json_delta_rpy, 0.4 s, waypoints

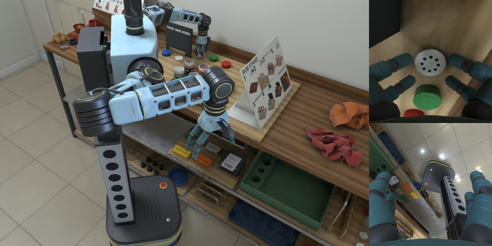R 242 -420 314, 0 0 -100, -95 -31 0, 112, tips 19 -66 131, 19 66 131, -19 66 131, -19 -66 131. L 450 607 27, -1 -1 -100, 53 85 -1, 45, tips 19 30 114, 19 -31 115, -19 -30 114, -19 30 114. Base. Camera 46 -1021 966, 14 73 -67, 99 -17 2

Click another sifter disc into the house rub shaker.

{"right": {"position": {"x": -0.2, "y": -0.1, "z": -0.1}, "thumb": {"thumb_x": 0.0, "thumb_y": 0.1, "thumb_z": 0.0}, "index": {"index_x": 0.0, "index_y": -0.2, "index_z": 0.1}, "middle": {"middle_x": 0.0, "middle_y": -0.1, "middle_z": 0.0}, "ring": {"ring_x": 0.0, "ring_y": 0.1, "ring_z": 0.1}}, "left": {"position": {"x": 0.4, "y": -0.5, "z": -3.9}, "rotation": {"roll": 0.3, "pitch": -0.2, "yaw": -0.1}, "thumb": {"thumb_x": 0.0, "thumb_y": 1.8, "thumb_z": 0.8}, "index": {"index_x": 0.0, "index_y": -0.3, "index_z": 0.1}, "middle": {"middle_x": 0.0, "middle_y": -0.5, "middle_z": 0.8}, "ring": {"ring_x": 0.0, "ring_y": 0.7, "ring_z": 0.6}}, "base": {"forward": 0.2, "left": 0.2, "turn_left": 0.0}}
